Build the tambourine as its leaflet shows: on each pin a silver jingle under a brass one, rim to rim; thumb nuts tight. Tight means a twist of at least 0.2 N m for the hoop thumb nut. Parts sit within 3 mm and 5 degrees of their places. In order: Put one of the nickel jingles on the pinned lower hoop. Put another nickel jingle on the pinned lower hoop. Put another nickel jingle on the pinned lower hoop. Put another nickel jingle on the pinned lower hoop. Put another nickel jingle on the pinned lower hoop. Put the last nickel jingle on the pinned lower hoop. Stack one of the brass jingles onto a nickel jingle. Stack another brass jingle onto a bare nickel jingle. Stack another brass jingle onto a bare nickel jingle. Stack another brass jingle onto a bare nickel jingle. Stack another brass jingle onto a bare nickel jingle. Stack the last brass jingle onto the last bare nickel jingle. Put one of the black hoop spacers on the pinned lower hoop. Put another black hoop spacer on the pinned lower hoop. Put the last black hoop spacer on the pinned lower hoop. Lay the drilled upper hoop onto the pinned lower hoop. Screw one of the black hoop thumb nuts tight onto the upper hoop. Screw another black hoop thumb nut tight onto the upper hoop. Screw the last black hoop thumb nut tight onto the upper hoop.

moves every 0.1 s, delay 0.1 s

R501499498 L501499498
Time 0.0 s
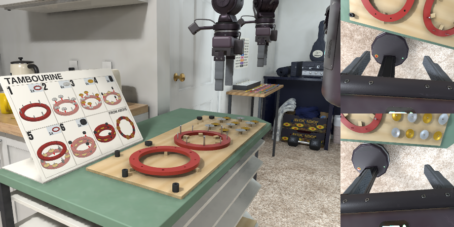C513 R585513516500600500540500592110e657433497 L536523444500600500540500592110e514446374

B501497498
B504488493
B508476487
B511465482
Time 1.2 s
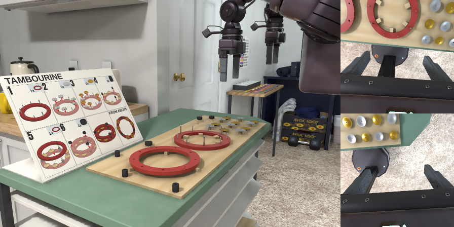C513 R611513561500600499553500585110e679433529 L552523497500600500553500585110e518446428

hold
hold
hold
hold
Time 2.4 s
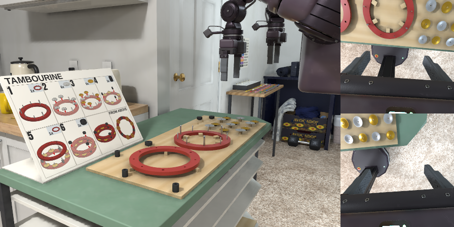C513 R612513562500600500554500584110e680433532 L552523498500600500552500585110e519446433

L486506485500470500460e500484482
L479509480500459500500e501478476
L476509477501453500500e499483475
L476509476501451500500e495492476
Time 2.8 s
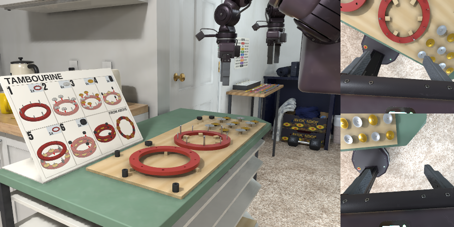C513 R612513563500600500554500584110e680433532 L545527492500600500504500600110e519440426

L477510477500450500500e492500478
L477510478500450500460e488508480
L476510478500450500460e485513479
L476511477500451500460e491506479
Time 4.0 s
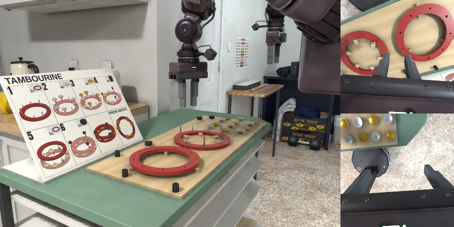C513 R612513563500600500554500584110e681433532 L513541464500600500422500437030e509447395

L476510477500450500500e497514480
L476511478500451500500e497514481
L476511478500451501500e498514482
L477510477500451500500e499513482
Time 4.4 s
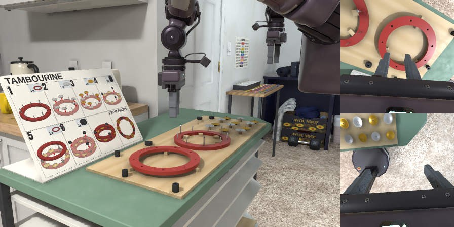C513 R612513563500600500554500584110e681434532 L502546455500600500487500401030e507453385

L477510477500451500500e500512483
L477510477500450501500
L477510478500450501500
L476509478500450500500
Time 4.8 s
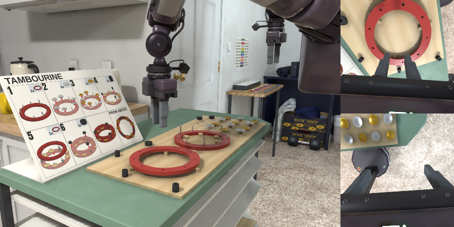C513 R612513562500600500554500584110e681434532 L491551445500600500559500420030e507459377

L476510478500451500500e501510490
L477511478500451500500e501509491
L477510478500451500500e501510491
L477510478500451500500e501510492
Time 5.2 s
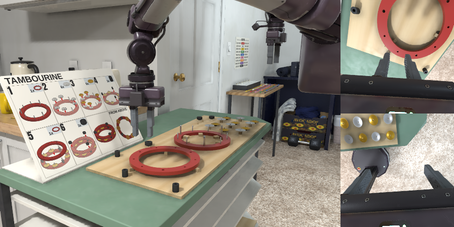C513 R612513562500600500554500584110e681433532 L480555436500600500599500483030e507464371

L480512480500452501500e500510496
L484516484500455501500e499509499
L488521488500471500500e498510501
L492526491500488500500
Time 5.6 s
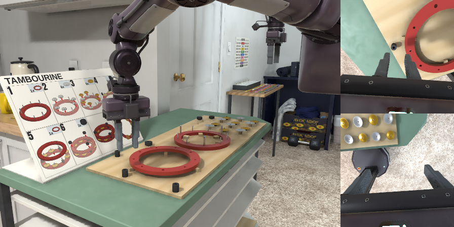C513 R612513562500600500554500584110e681433532 L471562428500600500587500549030e508468368

L496524496
L500519499
L501510500
hold
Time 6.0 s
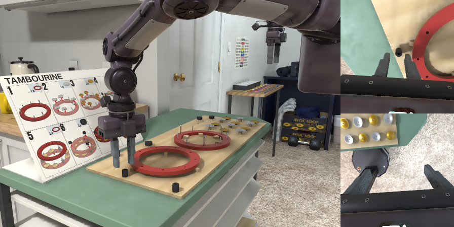C513 R612513562500600500554500584110e681433532 L470572426500600500584500554030e507473369

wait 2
L501499499
hold
L501499499
L502498499
hold
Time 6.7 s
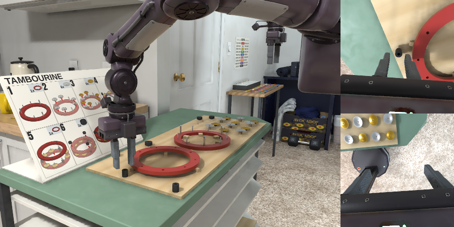C513 R612513562500600500554500584110e681433532 L470572426500600500584500554030e507473369

L501499499
hold
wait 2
R501501499499501501500
R501504499499501502500
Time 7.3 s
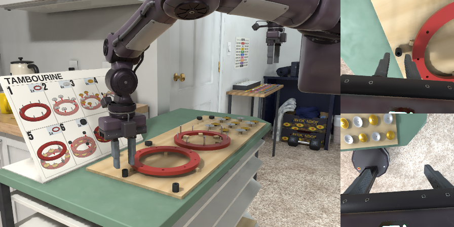C513 R612513562500600500554500584110e681433532 L470572426500600500584500554030e507473369

R501508499498502503500
R500511499497503504500e506515509
R498514497495503505500e508521512
R496517496494503506500e508524513
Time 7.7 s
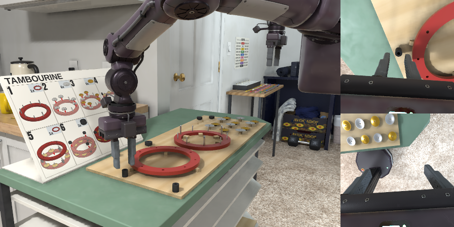C513 R612516562496600496556505582110e683438534 L470572426500600500584500554030e507473369

R493521494494503507500e508527513
R489523490493502507500e505531516
R485525486492501507500e503535518
R480527483491501507500e499538520
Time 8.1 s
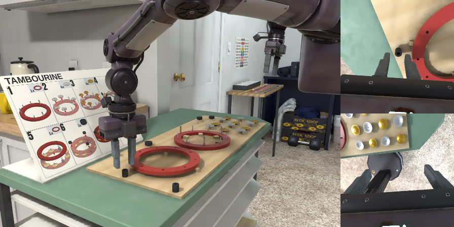C513 R608525560485598487558519579110e687450539 L470572426500600500584500554030e507473369

R475527478491499507500e494539521
R472526474492497506500e489539522
R469524470493495505500e481537523
R466522466493493504500e475535525
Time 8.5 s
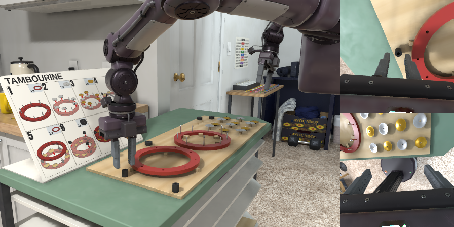C513 R597538551476593474555535576110e685466548 L470572426500600500584500554030e507473369

R466520463494492504500e469531523
R467518461496491503500e466527522
R470516461499489501500e461521521
R475515462501488500500e457512519 Le500503502
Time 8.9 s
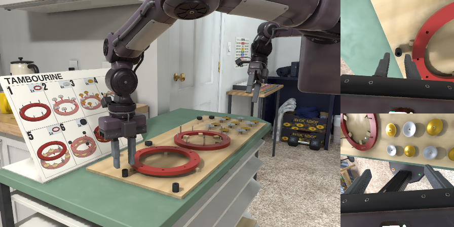C513 R582547535475589462543545578110e673479558 L470571426500600500584500554030e507473369

R479512466503488499500e455505516
R484512469505488498500e454498514
R488513474507488498500e454492511
R493512482509489498500e457488506 Le499500504
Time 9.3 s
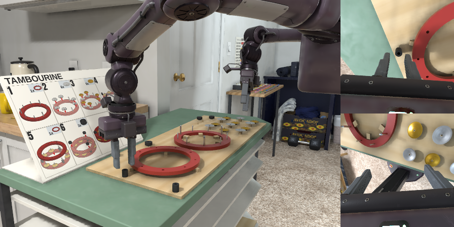C513 R571553520484591462528541587110e654482565 L470572426500600500584500554030e507474369

R497511488510490497500e460485503
R499510495511491497500e462481500
R500509501512492498500e467479498
R501508506512493498500e470479496
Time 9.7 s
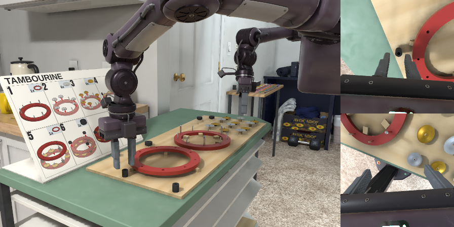C513 R569559515494597475515526595110e637475567 L470572426500600500584500554030e507474368

R503506509511495498500e476479495
R503504510510496498500e480481495
R503503510509496499500e484485495
R502502510507497499500e487488495
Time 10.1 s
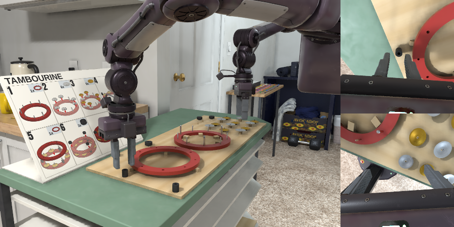C513 R569562518499600491507509599110e626466565 L470572426500600500584500554030e507474368

R502501508505499499500e490491496
R502500505503499500500e494493497
R502499501502499500500e496498499
R502499500e497501500
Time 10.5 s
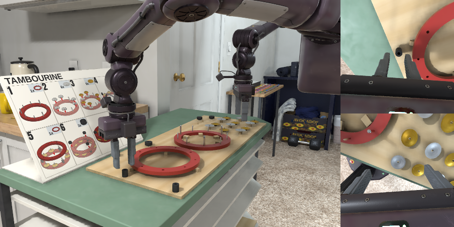C513 R570562522500600499504501600110e623462563 L470572426500600500584500554030e507474368

hold
R501500500
hold
hold
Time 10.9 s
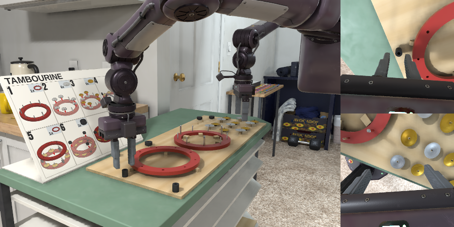C513 R570562522500600500504500600110e622462563 L470572426500600500584500554030e507474368

hold
R502499500
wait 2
R502504500500500500460
R502510500500500500460
R501515500500500500460
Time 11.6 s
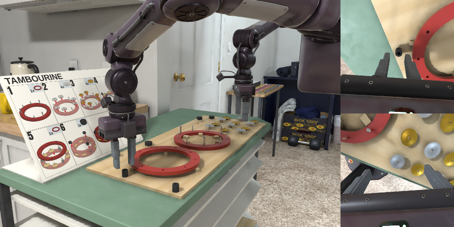C513 R570563522500600500504500600110e622462564 L470572426500600500584500554030e507474368

R501516500500500500460
R501515500500500501461
R501511499
R502506500
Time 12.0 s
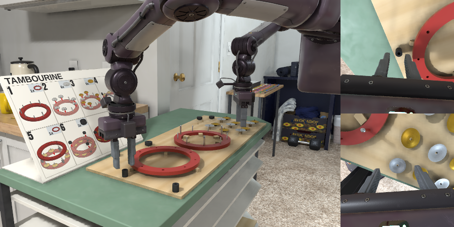C513 R570570522500600500504500600070e620466564 L470572426500600500584500554030e507474368

hold
hold
hold
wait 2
R500504500
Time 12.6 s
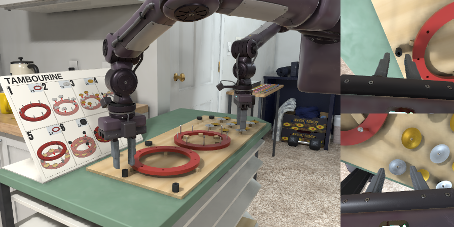C513 R570572522500600500504500600051e620467564 L470572426500600500584500554030e507474368

R500508500
R501510501e498511501
R501509501e499513501
R502505500
